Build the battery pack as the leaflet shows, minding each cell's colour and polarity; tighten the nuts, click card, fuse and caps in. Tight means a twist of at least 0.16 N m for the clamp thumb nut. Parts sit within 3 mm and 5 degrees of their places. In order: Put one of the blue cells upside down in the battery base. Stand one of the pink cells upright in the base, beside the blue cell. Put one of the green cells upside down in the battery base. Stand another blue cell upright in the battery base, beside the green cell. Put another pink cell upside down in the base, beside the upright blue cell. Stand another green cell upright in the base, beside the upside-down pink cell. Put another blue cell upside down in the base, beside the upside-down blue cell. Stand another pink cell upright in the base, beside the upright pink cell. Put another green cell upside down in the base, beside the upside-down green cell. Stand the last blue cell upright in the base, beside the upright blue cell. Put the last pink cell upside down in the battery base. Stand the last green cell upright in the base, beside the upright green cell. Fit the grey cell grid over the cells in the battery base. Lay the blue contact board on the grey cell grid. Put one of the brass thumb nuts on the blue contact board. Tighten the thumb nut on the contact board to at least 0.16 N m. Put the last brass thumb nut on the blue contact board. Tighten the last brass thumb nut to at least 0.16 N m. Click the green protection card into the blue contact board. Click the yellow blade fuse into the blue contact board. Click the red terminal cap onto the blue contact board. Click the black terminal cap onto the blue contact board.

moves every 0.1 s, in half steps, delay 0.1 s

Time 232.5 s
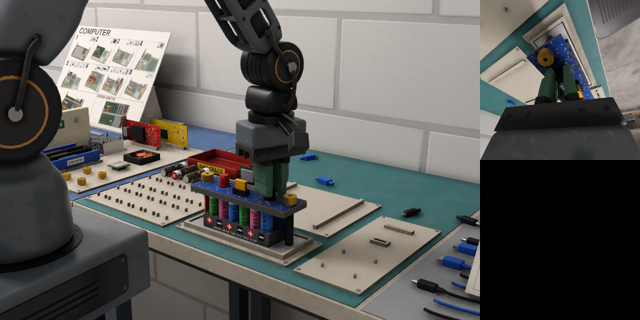C517 R511582474500600500414500449014e466469440

hold
hold
hold
R500492500
R500482500
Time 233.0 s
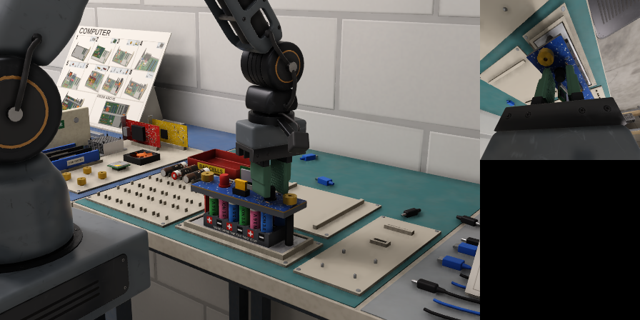C517 R511582474500600500414500449022e466469440

R500468500
R500454500500500500538
R495440493
R488430486
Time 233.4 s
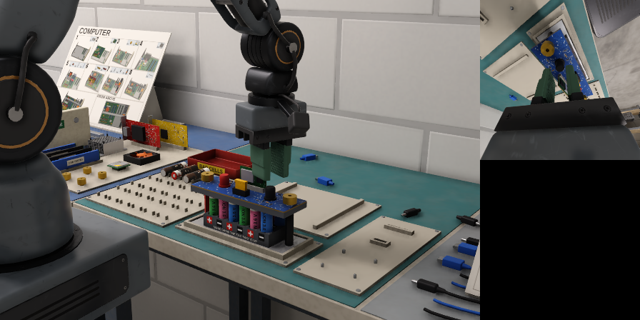C517 R511573474500600500414500449022e463466438

R478428474
R471434465
R475452468
R481470477
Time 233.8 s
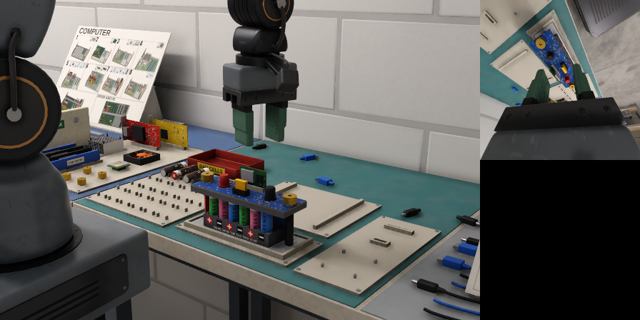C517 R506558468501600500414501449046e451460429

R490486488
hold
hold
hold
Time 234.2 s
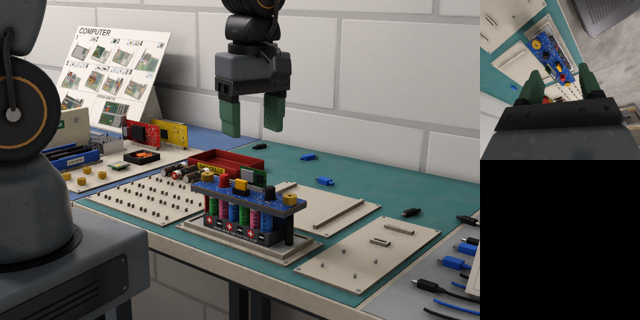C517 R504555465500600500414500449060e447458425

hold
hold
hold
hold
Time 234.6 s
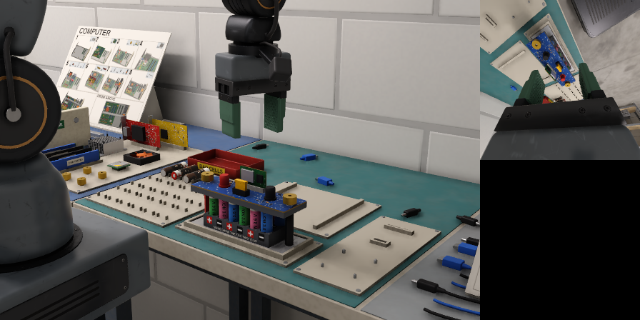C517 R504556465500600500414500449060e447458425

hold
hold
hold
hold
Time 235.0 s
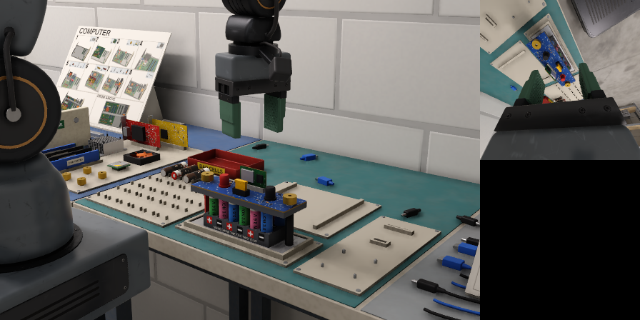C517 R504556465500600500414500449060e447458425

done
